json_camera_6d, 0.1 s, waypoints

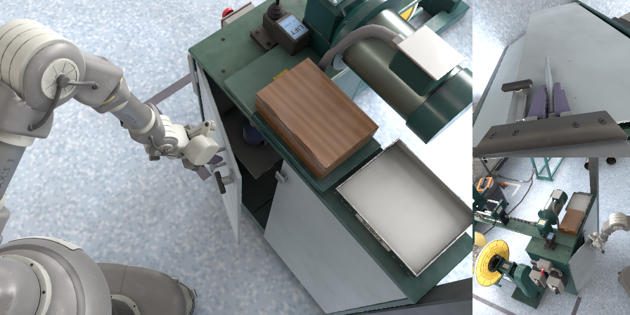R -55 -5 1056, 48 18 86, -31 -88 36, 16. Camera 1316, 0 -39 -92
{"arm": {"position": [-0.055, -0.005, 1.056], "rotation": [-0.819, 0.444, 0.364, -0.314, -0.877, 0.364], "gripper": 0.016}}

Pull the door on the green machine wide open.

{"arm": {"position": [-0.133, 0.000, 1.056], "rotation": [-0.866, 0.218, 0.450, -0.028, -0.920, 0.392], "gripper": 0.000}}
